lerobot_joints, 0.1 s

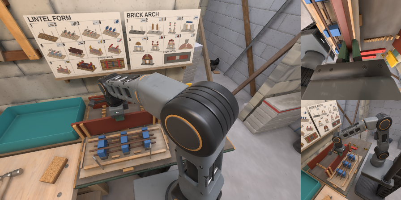R joints -32 9 105 0 65 121, 405 216 219, 0 0 -100, 100 2 0, 12. Torso joints 525. Base. Head -12 44. Camera 21 150 677, 70 -15 -69, -21 -98 0
{"j1.pos": -32.1, "j2.pos": 8.9, "j3.pos": 105.4, "j4.pos": 0.0, "j5.pos": 65.4, "j6.pos": 120.8, "grip.pos": 13, "t1.pos": 524.9, "forward.pos": 0.0, "left.pos": 0.0, "turn_left.pos": 0.0, "pan.pos": -12.0, "tilt.pos": 43.9}

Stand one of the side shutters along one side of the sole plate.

{"j1.pos": -31.8, "j2.pos": 11.3, "j3.pos": 109.0, "j4.pos": 0.0, "j5.pos": 59.3, "j6.pos": 121.1, "grip.pos": 0, "t1.pos": 525.2, "forward.pos": 0.0, "left.pos": 0.0, "turn_left.pos": 0.0, "pan.pos": -11.9, "tilt.pos": 43.9}
